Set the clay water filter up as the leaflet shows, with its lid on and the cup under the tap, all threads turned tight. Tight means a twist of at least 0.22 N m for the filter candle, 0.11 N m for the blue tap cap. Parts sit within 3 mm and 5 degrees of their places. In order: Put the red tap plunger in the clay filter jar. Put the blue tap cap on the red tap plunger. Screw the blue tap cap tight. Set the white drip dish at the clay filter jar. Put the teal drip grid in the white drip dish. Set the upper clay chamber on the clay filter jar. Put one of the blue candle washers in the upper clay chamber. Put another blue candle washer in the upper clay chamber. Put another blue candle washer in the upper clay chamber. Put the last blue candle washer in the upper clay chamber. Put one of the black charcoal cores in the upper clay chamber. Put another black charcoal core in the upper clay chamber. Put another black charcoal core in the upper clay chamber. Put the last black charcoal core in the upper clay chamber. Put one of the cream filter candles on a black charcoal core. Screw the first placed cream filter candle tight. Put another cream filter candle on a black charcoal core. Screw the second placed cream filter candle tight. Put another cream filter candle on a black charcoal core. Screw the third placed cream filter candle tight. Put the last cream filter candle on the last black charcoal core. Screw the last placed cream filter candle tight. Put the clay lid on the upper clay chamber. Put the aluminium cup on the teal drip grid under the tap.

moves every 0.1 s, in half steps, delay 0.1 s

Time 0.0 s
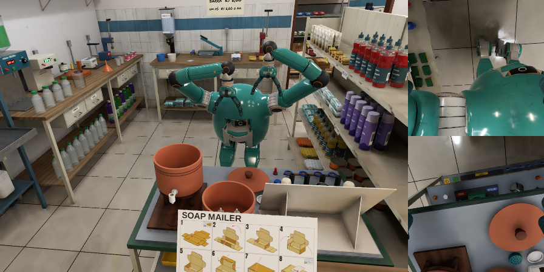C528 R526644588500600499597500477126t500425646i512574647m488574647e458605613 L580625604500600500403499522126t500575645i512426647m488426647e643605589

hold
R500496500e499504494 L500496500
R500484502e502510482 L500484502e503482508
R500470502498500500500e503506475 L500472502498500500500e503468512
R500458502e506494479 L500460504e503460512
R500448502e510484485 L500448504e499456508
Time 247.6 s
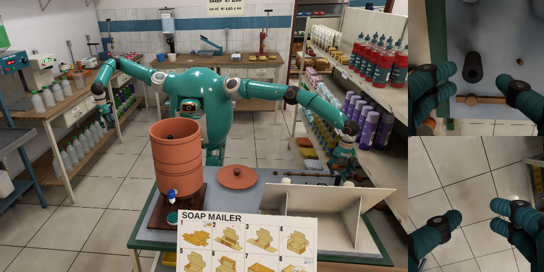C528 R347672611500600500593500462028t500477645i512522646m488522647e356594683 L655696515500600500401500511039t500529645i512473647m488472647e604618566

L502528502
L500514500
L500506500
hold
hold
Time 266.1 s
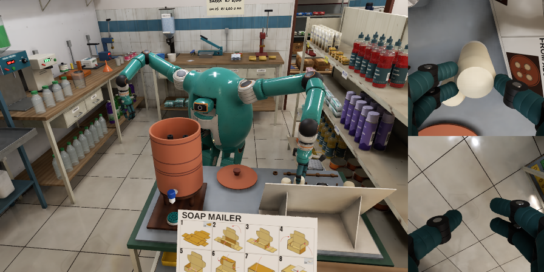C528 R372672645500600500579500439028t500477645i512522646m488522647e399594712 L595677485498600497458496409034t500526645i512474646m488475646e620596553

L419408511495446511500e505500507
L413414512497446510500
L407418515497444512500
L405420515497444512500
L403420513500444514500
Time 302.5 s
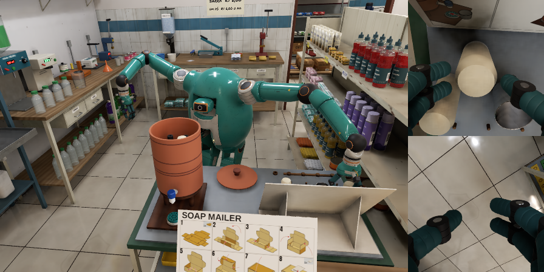C528 R372672645500600500579500439028t500477645i512522646m488522647e399594712 L642692477501600500401501511049t500534645i512467646m488467646e612606540

hold
L500498500
Lt500496500i500504500m500504500
Lt500488500i500511500m500512500
Li500511500
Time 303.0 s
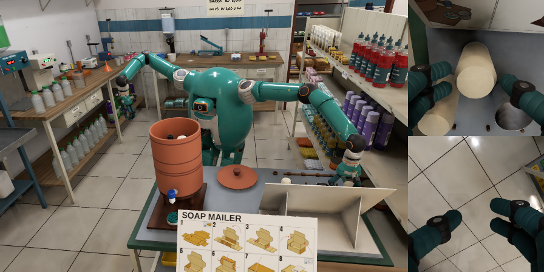C528 R372672645500600500579500439028t500477645i512522646m488522647e399595712 L642692477501600500401501511046t500532645i512469646m488469646e612606539

Lt500489500i500511500m500511500
Lt500498499i500501499m500501499
Lt500492497i500505498m500505498
Lt500487495i500509497m500509497
Lt500486495m500510497
Lt500485495i500512497m500511497
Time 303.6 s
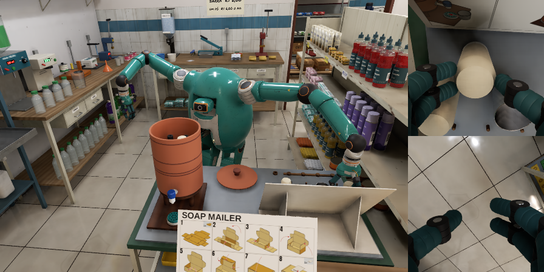C528 R372672645500600500579500439028t500477645i512522646m488522647e399595712 L642692477501600500401501512035t500526645i512473646m488474647e612606539

Lt500486496
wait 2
L498490500500498500500
L490476501500494500500
L472458501498488502500
L452444504498480502500
L429434510498468504500
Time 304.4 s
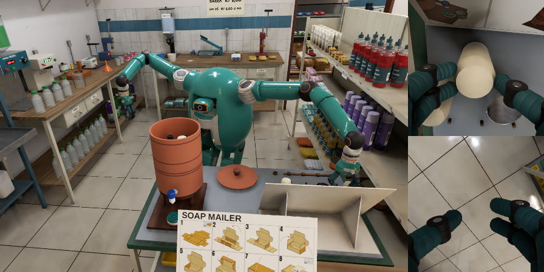C528 R372672645500600500579500439028t500477645i512522646m488522647e399595712 L639687477500600500400500506035t500526645i512474646m488474647e614603543

L413430514498458504500
L403430517498452504500
L402434519500450504500
L400434522500450504500
L400434522501450506500
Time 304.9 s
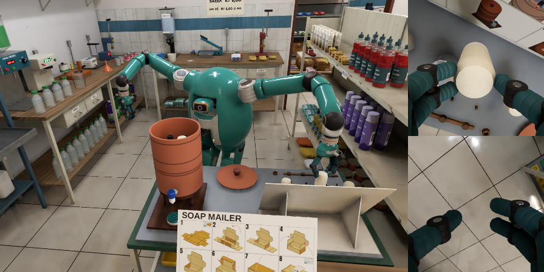C528 R372672645500600500579500439028t500477645i512522646m488522647e399595712 L618671480498600497404497472035t500526645i512474646m488474647e621596555

L400434522501450506500
L400434522501448506500
L400434522501450506500
L400434522501450506500
L400434522501450506500
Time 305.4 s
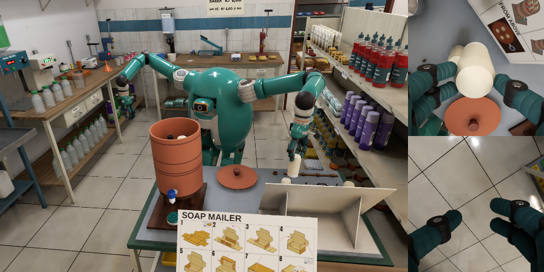C528 R372672645500600500579500439028t500477645i512522646m488522647e399595712 L587651486496600494431493428035t500526645i512474646m488474647e622594557

L402436521503450508500
L402436521503450508500
L400434522501450508500
L400434522501450508500
L400436522503450508500
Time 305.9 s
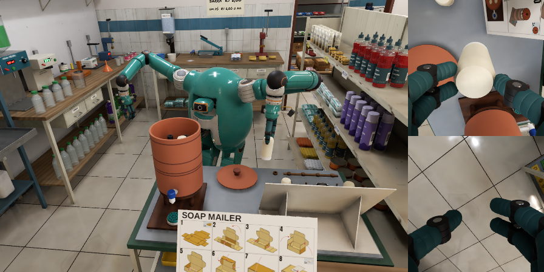C528 R372672645500600500579500439028t500477645i512522646m488522647e399595712 L559632492493599491473490404035t500526645i512474646m488474647e615594547

L400434520503450508500e437488447
L402434519503450508500e430478450
L400434522503450508500
L400434522503450508500
L400436522503450508500
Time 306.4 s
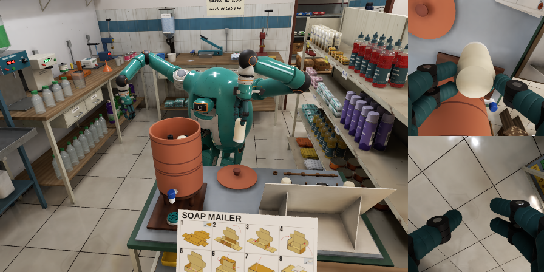C528 R372672645500600500579500439028t500477645i512522646m488522647e399594712 L534616497491599489515491402035t500526645i512474646m488474647e597589533

L400432522501450508500e411456480
L398436522503450510500e411440496
L396440522503450510500e411432510
L394456520503450510500e415440518
L391478519503450510500e409458513
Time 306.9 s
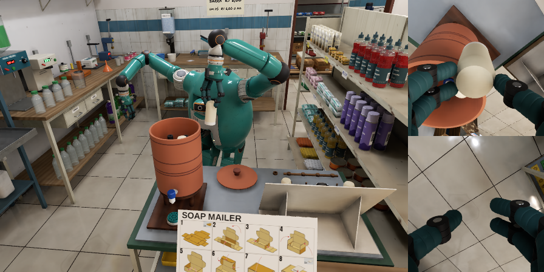C528 R372672645500600500579500439028t500477645i512522646m488522647e399595712 L502596503489599487563497423035t500526645i512474646m488474647e571576529

L401514512506456503500e414484504
L420544503512468497500
L447562496515480492500
L471570489517490488500
L487558489515496488500
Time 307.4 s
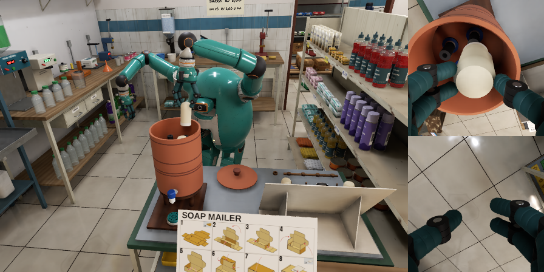C528 R372673645500600500579500439028t500477645i512522646m488522647e399595712 L479600506492599490586502449035t500526645i512474646m488474647e549572529

L493538493509498493500
L498518496504500498500
hold
hold
L500502500
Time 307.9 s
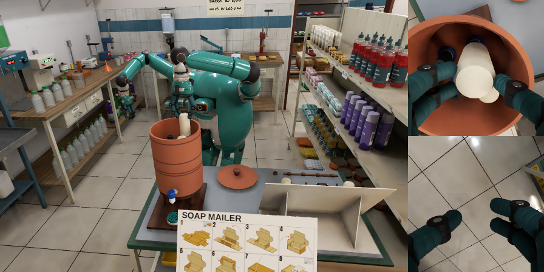C528 R372672645500600500579500439028t500477645i512522646m488522647e399595712 L477611504500600500588500452035t500526645i512474646m488474647e543576527

L500508498502500500500
L500516498
L498524498502500500500
L500532500
L500538500
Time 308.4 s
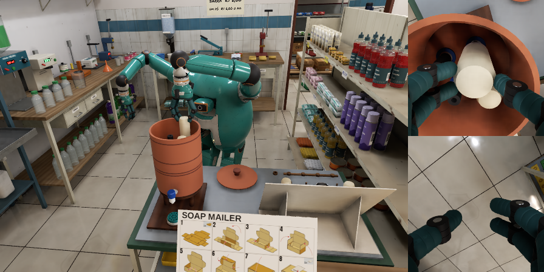C528 R372672645500600500579500439028t500477645i512522646m488522647e399595712 L476616504500600501587501452035t500526645i512474646m488474647e544578526

L500538500502500500500
L500532500
L500524500500500500500
L500516500
hold
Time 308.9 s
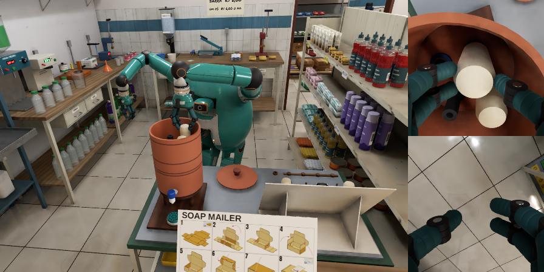C528 R372672645500600500579500439028t500477645i512522646m488522647e399595712 L476625504500600502588500452035t500526645i512474646m488474647e546582524

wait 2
L500500500
L500502500
L500506500
L502510500
L502510500
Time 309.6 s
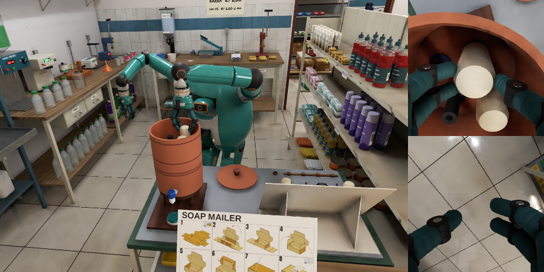C528 R372672645500600500579500439028t500477645i512522646m488522647e399595712 L476626504500600501588501452035t500526645i512474646m488474647e546582524

L500510500
L500510502
L500508500
L500500500
hold
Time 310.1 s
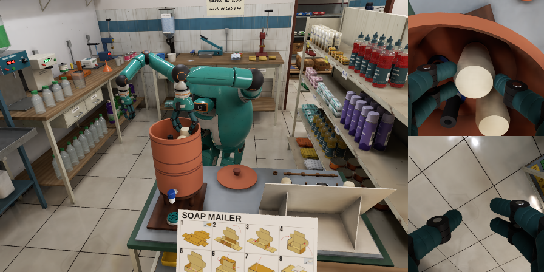C528 R372672645500600500579500439028t500477645i512522646m488522647e399595712 L476628504500600501588501452035t500526645i512473646m488474647e547583523

L500500500
hold
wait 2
L500500500500542500500
L500500500500584500500t500488497i500511497
L498500500504598498500t500489497m500510497
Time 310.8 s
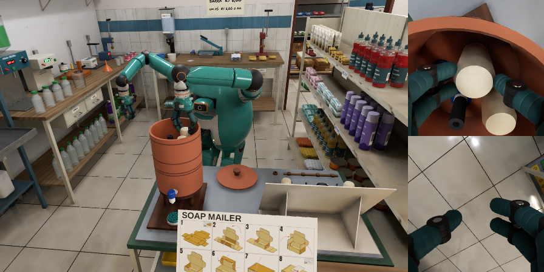C528 R372672645500600500579500439028t500477645i512522646m488522647e399595712 L476628504501600501575501433035t500526645i512473646m488474647e546583523

L498500500507600495500i500510497
L498502498511602495500
L498502500513600494500i500509498m500509498e470500505
L498502500510600499500t500490497
L500502502508600503500e494500501
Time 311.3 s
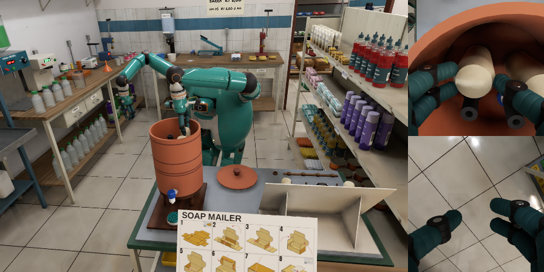C528 R372672645500600500579500439028t500477645i512522646m488522647e399595712 L476627504507600507499507400034t500526645i512474646m488475646e540586523

L500502502509598505500e500496502
L502502502509600507500e502494502
L502502502511600507500
L502502502511600507500
L502502502509598507500e502496500
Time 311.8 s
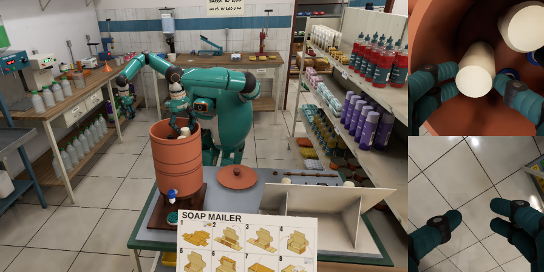C528 R372672645500600500579500439028t500477645i512522646m488522647e399594712 L476627504509599507413511452034t500526645i512475646m488476647e539586523

L504502502509598507500
L504502500509598505500
L504502500509600507500e502498502
L502504500509598507500e507490505
L502504500507598507500
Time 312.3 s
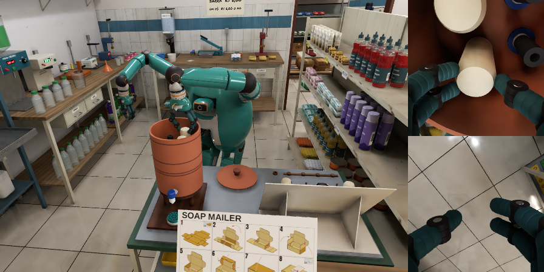C528 R372672645500600500579500439028t500477645i512522646m488522647e399595712 L476627504509599507410505543033t500526645i512476646m488477646e540586523

L502504498509598507500
L502504498509600507500e504500500
L502504498509600507500
L502504500509600507500t500488497i500506499m500505499e502504498
L502506498511600507500e502500500
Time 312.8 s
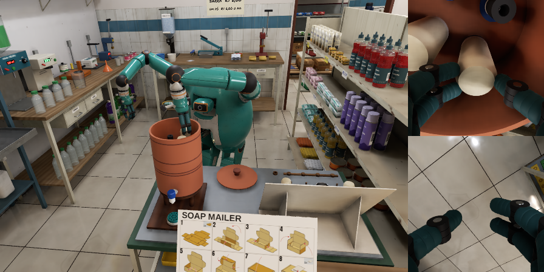C528 R372672645500600500579500439028t500477645i512522646m488522647e399595712 L476627504509599506482495598032t500526645i512476645m488478646e540586523

L502506498511598507500e502496502
L502506500511600507500
L502506500509600507500
L500506498509598505500
L502506498509592505500
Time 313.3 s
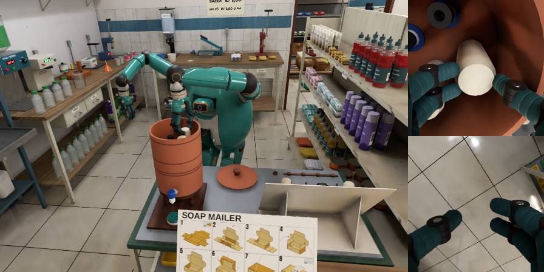C528 R372673645500600500579500439028t500477645i512522646m488522647e399595712 L476627504508599506570490571031t500525645i512476645m488478646e540586523

L502506500506558503500
L502506500504520500500
hold
hold
L502504500t500492498i500506499m500504499
L502502500500492498500t500497500i500502500m500501500
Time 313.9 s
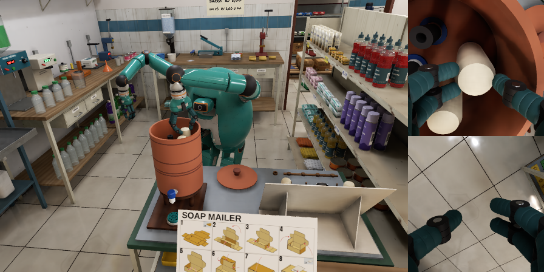C528 R372673645500600500579500439028t500477645i512522646m488522647e399595712 L476627504508599507590490542031t500525645i512475646m488477646e540588522

L500498498498456496500t500501500i500499500m500499500e498488504
L500494498493416493500t500502500i500498500m500498500
L500494500491396491500t500502499i500498500
L500496500491394493500
L500500500491396493500i500501500m500498500
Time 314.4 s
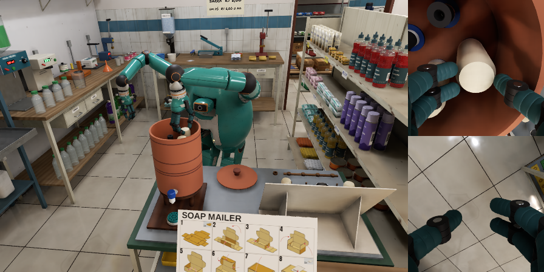C528 R372672645500600500579500439028t500477645i512522646m488522647e399595712 L477626504509599507556489582035t500527645i512474646m488476646e539586523

L500500500491394493500t500501500i500500501e501484508
L498500500491394493500i500499501m500498501
L498500500491394493500
L500504500493394493500
L500500500491394493500
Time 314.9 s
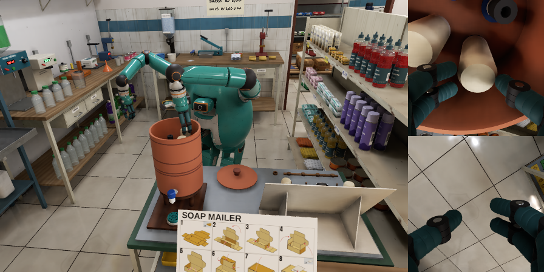C528 R372672645500600500579500439028t500477645i512522646m488522647e399594712 L476626504509599507460497592038t500528645i512473647m488473646e539583525

L500498500491396491500e501482510
L500500500491396493500
L500500500491394493500
L500500500491394493500
L500500500491396491500
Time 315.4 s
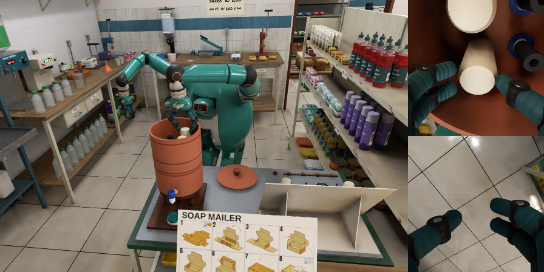C528 R372672645500600500579500439028t500477645i512522646m488522647e399595712 L476626504508599507401507515038t500528645i512473647m488473646e540579527

L500500500491396491500e495480513
L500500500491396493500m500499500
L500500500491396493500
L500500500491396493500
L500502500491394491500
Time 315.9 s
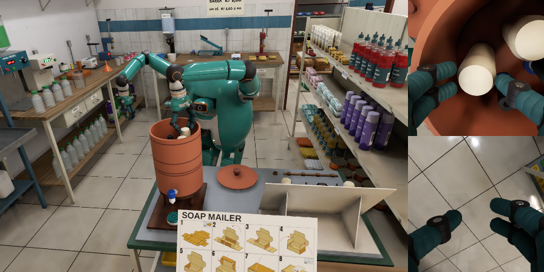C528 R372672645500600500579500439028t500477645i512522646m488522647e399595712 L476626504508599507435511425038t500528645i512473647m488473646e539575529

L500500500491396491500i500499500
L500498500489396493500e496480515
L498500500489396493500
L500500500491394493500
L500500500491394493500
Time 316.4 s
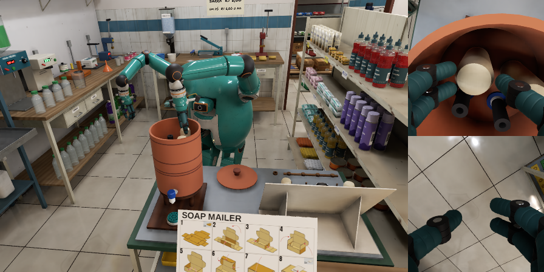C528 R372672645500600500579500439028t500477645i512522646m488522647e399595712 L476625504509599506529503404039t500528645i512472647m488473646e538570533

L500500500491394493500
L500504500491396493500e490482517
L500506500491396491500
L500506502491396491500
L500508500491402493500
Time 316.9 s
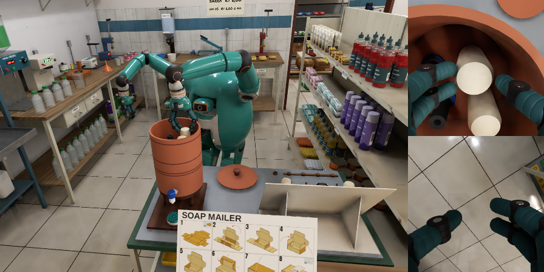C528 R372672645500600500579500439028t500477645i512522646m488522647e399594712 L476626504510599507596493474039t500528645i512472647m488473646e535566537

L502504500496440496500
L502502500498480498500
hold
L500500500500500500500
Lt500497500m500504500
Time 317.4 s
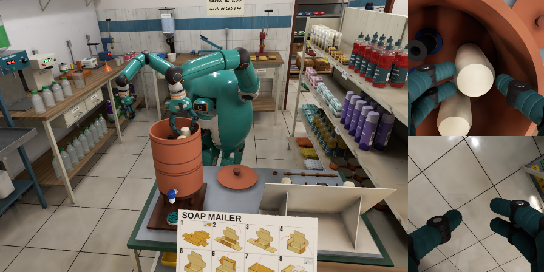C528 R372672645500600500579500439028t500477645i512522646m488522647e399595712 L476627504510599507597489520039t500528645i512472647m488472646e534564538

Lt500496500i500501500m500503500
Li500504499
Lt500495499i500506499m500504499
L500500500500508500500t500495498m500505498
L500500500504544504500t500493498i500507498m500507498
L500500500509584507500t500495499i500506499m500505499
L500500500511602507500
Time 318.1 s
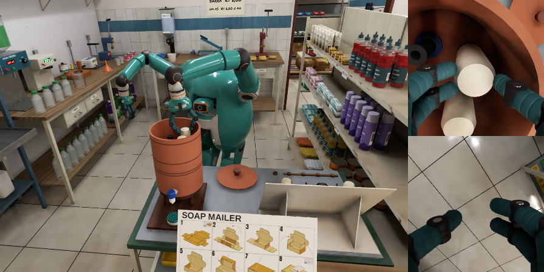C528 R372672645500600500579500439028t500477645i512522646m488522647e399595712 L476627504510599507599490506034t500525645i512473646m488474646e535565538

L500500502511606507500
L500502502511604507500m500505499e507512489
L500502502511604507500
L500502502511606507500t500494498m500506499
L500502502511606509500t500493498i500504499
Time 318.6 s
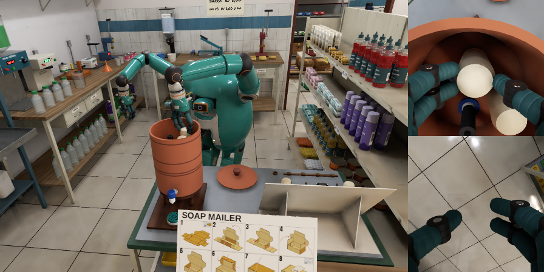C528 R372673645500600500579500439028t500477645i512522646m488522647e399595712 L476627504510599507560500420033t500525645i512475646m488475646e536569534

L500504502511606509500t500492498m500506499
L500504502511604507500t500493498
L500504502511604507500e501512492
L500504504511606507500
L500504504511604507500
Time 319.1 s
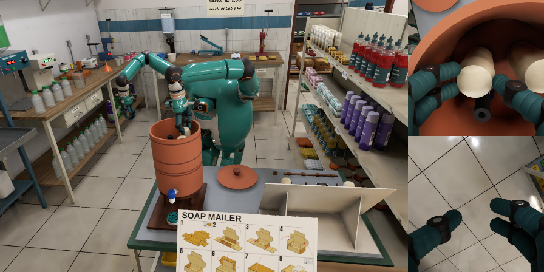C528 R372672645500600500579500439028t500477645i512522646m488522647e399595712 L476627504510599507464510407031t500524644i512477646m488476646e538574530

L500504504513606507500
L500504504511606507500t500496499i500499500m500502499
L502504504511606505500
L502504504511606505500e501512494
L502504502511604507500
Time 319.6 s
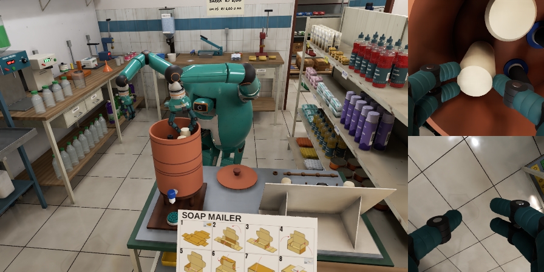C528 R372673645500600500579500439028t500477645i512522646m488522647e399595712 L476627504510599506402511481032t500525644i512476646m488476646e539578527

L504504502511604507500i500501500
L504504502511604507500
L502504500511604505500e502510496
L502504500511604505500m500501500
L502502500511606507500
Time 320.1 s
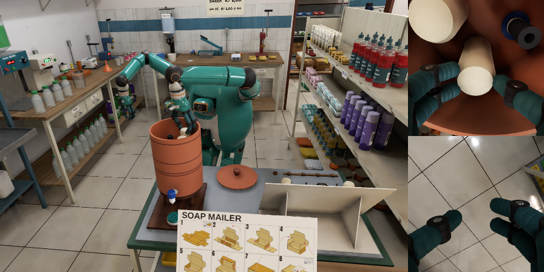C528 R372673645500600500579500439028t500477645i512522646m488522647e399595712 L476627504509599506424503565032t500525645i512476646m488477646e539581525

L502504498511606507500
L502504498511604507500
L500504500511604507500
L500504500511604507500e502508496
L500504500511606507500
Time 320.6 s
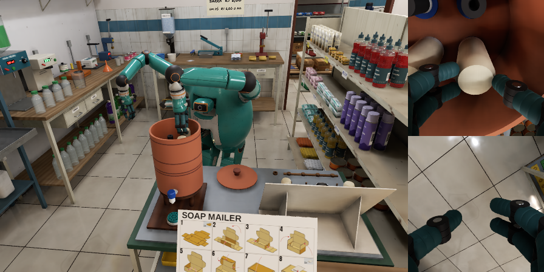C528 R372672645500600500579500439028t500477645i512522646m488522647e399595712 L476627504510599506524491597032t500525645i512475646m488477646e539586523

L500504500511604507500
L500504500511598507500
L500504500506562503500i500503499
hold
hold
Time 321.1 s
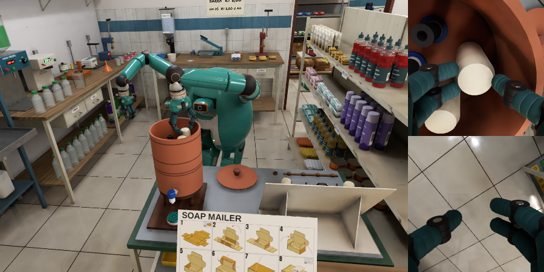C528 R372672645500600500579500439028t500477645i512522646m488522647e399595712 L476627504509599507589489544031t500524644i512475646m488477646e539588522

Li500503500
Lt500497500i500502500
L500502502t500499500i500501500
L500498500500492500500t500501500i500499500m500499500
L498496500498456496500t500502500i500498500m500498500
L498494500493416495500e499484508
L498496502491398493500i500499500e504472514
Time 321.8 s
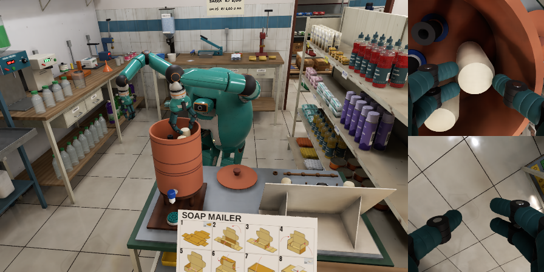C528 R372672645500600500579500439028t500477645i512522646m488522647e399595712 L476627504510599507583488555033t500525645i512474646m488476646e539588523

L500498500491394493500t500501500m500498500e506468515
L500502500491394493500t500502500
L500500498491396493500i500499500m500498501
L500500500491396493500t500502501
L500500500489396493500
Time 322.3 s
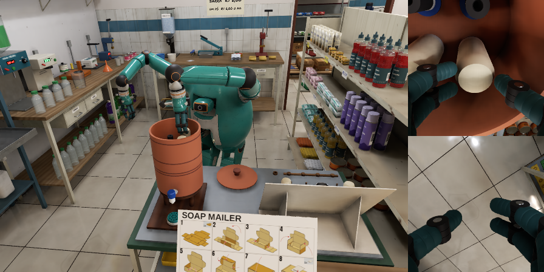C528 R372673645500600500579500439028t500477645i512522646m488522647e399595712 L476626504509599507498493600037t500528645i512473646m488474646e539582525

L500500500489394493500e503482510
L500500500491394493500
L500500502491394493500
L500502500491396493500
L500502500491396493500
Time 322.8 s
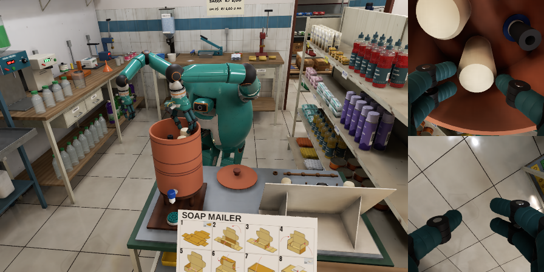C528 R372672645500600500579500439028t500477645i512522646m488522647e399595712 L476626504509599507415504552039t500529646i512472646m488473647e540578527

L500502500491394493500e497482510
L498500500491394491500
L500500500491396491500
L500500500489396493500
L500500502489396493500m500498500
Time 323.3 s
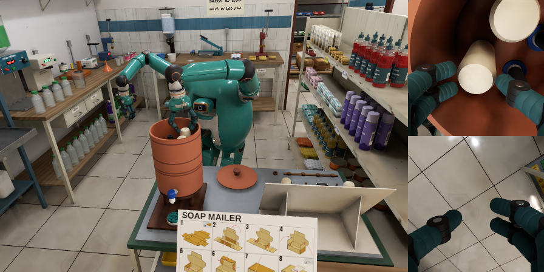C528 R372673645500600500579500439028t500477645i512522646m488522647e399595712 L476626504509599507407511465039t500529646i512472646m488474647e539574530

L500500502491396493500e492480515
L500502500491394493500m500499500
L500500500491394493500i500497501
L500502500491396493500
L500500500491396491500i500499500
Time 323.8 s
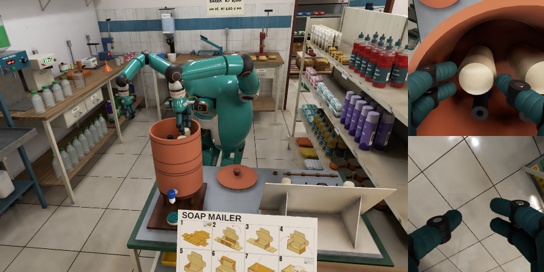C528 R372672645500600500579500439028t500477645i512522646m488522647e399595712 L476626504509599507490508401039t500529646i512473646m488472647e537570533

L500500500491396493500
L500500500491394493500i500501500
L500500500491396493500
L500504500491396491500e499496506
L500508500491396491500e502502500
